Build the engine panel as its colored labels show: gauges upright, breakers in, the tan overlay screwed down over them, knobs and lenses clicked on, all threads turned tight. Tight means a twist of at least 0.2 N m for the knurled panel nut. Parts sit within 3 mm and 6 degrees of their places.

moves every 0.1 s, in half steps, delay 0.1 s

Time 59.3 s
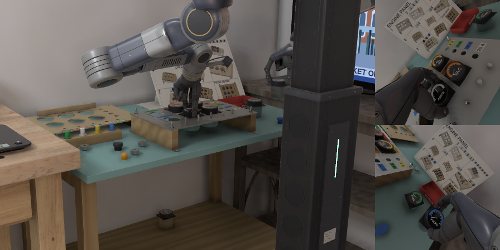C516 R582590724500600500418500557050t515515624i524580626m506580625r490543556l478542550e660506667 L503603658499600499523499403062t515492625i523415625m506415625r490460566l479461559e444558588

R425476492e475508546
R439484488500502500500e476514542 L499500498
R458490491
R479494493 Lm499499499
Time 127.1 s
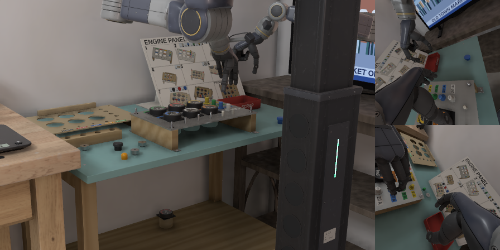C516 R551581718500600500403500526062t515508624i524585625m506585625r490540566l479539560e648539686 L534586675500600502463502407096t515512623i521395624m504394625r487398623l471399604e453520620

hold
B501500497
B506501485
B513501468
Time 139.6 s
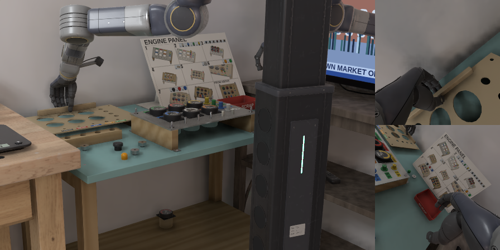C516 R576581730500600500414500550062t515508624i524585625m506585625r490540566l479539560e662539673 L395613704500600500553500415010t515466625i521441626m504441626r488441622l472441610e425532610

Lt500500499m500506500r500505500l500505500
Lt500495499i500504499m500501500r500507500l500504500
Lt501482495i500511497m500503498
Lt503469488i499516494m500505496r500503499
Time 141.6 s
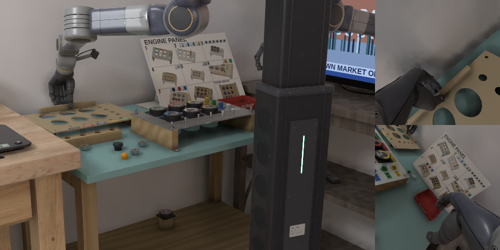C516 R576581730500600500414500550062t515508624i524585625m506585625r490540566l479539560e662539673 L395610704510599487552483416006t517466625i520444626m505446624r487449621l472448610e426533616

L501476498
L501478498498498499500i501522490r500502499
L502482499e502488508
L502484499e502490506
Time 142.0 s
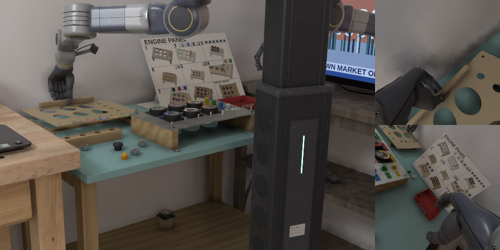C516 R576581729500600500414500550062t515508624i524585625m506585625r490540566l479539560e662539673 L395607704510599486553483417006t517465625i519444626m504446624r488450620l472448610e426531616

L501486498t499463482i498520491e502492499
L501490498e502494501
hold
Li496517492m500506497r501505498
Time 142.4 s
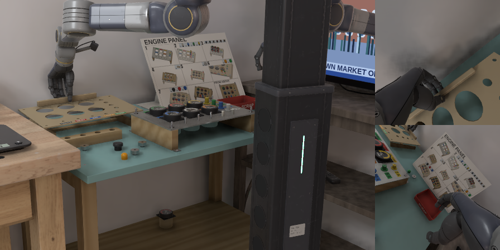C516 R576581730500600500414500550062t515508624i524585625m506585625r490540566l479539560e662539673 L395604704510599486553483417006t516467625i524446626m505446625r487447622l472448610e426528616

hold
hold
L503482497
L505468496
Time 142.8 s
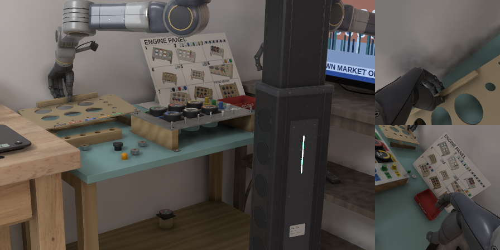C516 R576581730500600500414500550062t515508624i524585625m506585625r490540566l479539560e662539673 L395604704511599486553483417006t516467625i526447625m505445625r487446622l472448610e426528616

L509456495t501461481r501507497
L517450495
L528450495498500499500e500464494
L540456493e502460491
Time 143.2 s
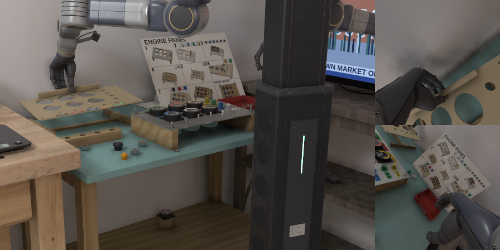C516 R576581730500600500414500550062t515508624i524585625m506585625r490540566l479539560e662539673 L397596703511599486553483417006t516467625i527447625m505445625r487446622l472448610e426524614

L554462491i493517492m500506498r502508496
L563470489498498499500
L569480487
L571488487t502461481i495519491r501506497
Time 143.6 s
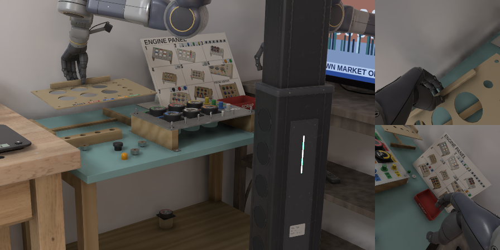C516 R576581730500600500414500550062t515508624i524585625m506585625r490540566l479539560e662539673 L410588701511598486553482417006t516467625i524446625m504446625r488447621l472448610e426515610

L573494488498500499500e501490496
L573496488e499498498
L573496488498498499500m500505498r500504498e500500500
L573496488e499510502
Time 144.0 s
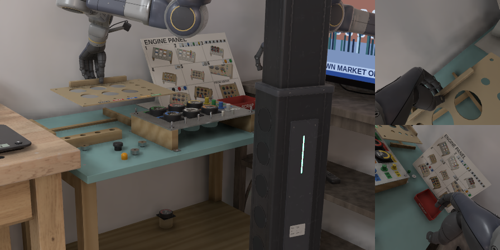C516 R576581730500600500414500550062t515508624i524585625m506585625r490540566l479539560e662539673 L426587699511598485554482418006t516467625i522445626m504446625r488448621l472448610e426512608

L573496488498500499500e498514509
L572498489496500499500e502498514
L572498489e506488523
L573496488498498499500e503496520
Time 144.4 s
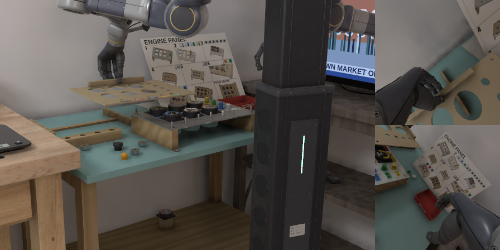C516 R576581730500600500414500550062t515508624i524585625m506585625r490540566l479539560e662539673 L442587697511598484554481418006t516467625i522445626m504446625r488448621l472448610e426513609

L573496488e499518519
L573498486497498497500e501522525
L573498486
L572496489498500499500
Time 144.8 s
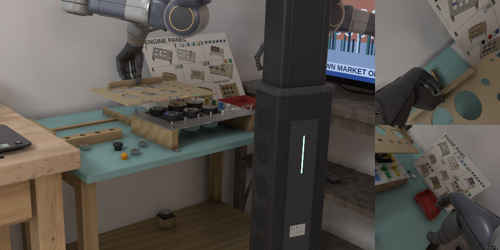C516 R576581730500600500414500550062t515508624i524585625m506585625r490540566l479539560e662539673 L458586694512598483555480419006t516467625i522445626m504446625r488448621l472448610e426514614

L573496488
L573498488498500499500e515496546
L571502487498498499500e518496549
L569504487e520500550
